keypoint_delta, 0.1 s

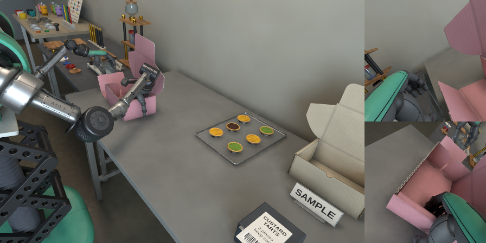R -157 572 963, 10 98 -14, -54 17 83, 49, tips 15 13 125, 21 77 125, 4 78 125, -13 79 122, -27 81 109. L -376 506 1291, 41 91 3, -73 34 -59, 48, tips 15 -15 124, 21 -78 125, 3 -78 125, -12 -79 121, -28 -80 110. Base. Camera 594, 3 54 84, 100 -5 0

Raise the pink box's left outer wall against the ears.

R499512502500498498505500490t500503500i500502500m500500500r500500500l500500500 L500543496525489467522487483t500500500i500500500r500500500l500500500 B500500500
